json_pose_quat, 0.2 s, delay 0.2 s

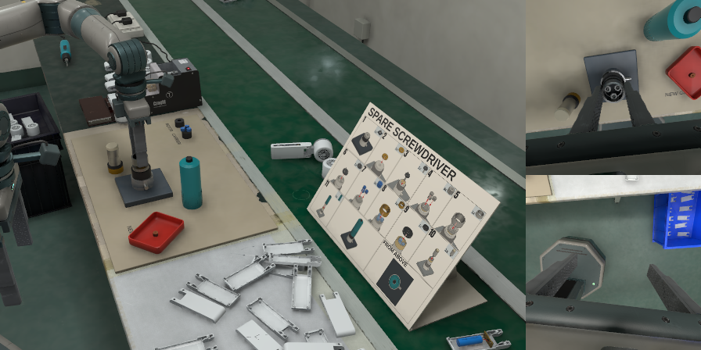R 408 -309 236, 0 0 -100, 0 -100 0, 128. L 597 195 107, -1 0 -100, 22 -98 0, 39. Base. Camera 651 -1083 897, 16 81 -56, 98 -19 0
{"right": {"position": [0.408, -0.309, 0.236], "rotation": [0.000, 1.000, 0.000, -0.001], "gripper": 0.128}, "left": {"position": [0.597, 0.195, 0.107], "rotation": [0.000, 0.994, 0.111, -0.003], "gripper": 0.039}, "base": [0.000, 0.000, 0.000]}

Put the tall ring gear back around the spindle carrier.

{"right": {"rotation": [0.001, 1.000, 0.000, -0.001]}, "left": {"position": [0.597, 0.195, 0.099], "rotation": [0.001, 0.994, 0.111, -0.002], "gripper": 0.029}}
